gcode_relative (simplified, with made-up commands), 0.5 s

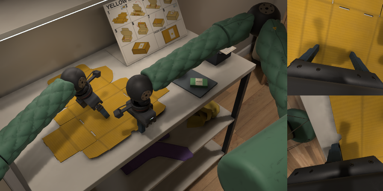R 578 -15 24, 0 0 -100, 99 14 0, 0. L 775 66 18, 5 -35 -94, -99 -13 0, 99. Camera 2 328 841, 61 -38 -69, -55 -83 -3

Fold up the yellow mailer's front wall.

T1 G91 G1 X6.9 Y1.4 Z-6.2 A0.0 B-0.1 C0.0 S0.0
T2 G91 G1 X0.0 Y-1.3 Z-9.4 A0.0 B0.0 C0.0 S99.0
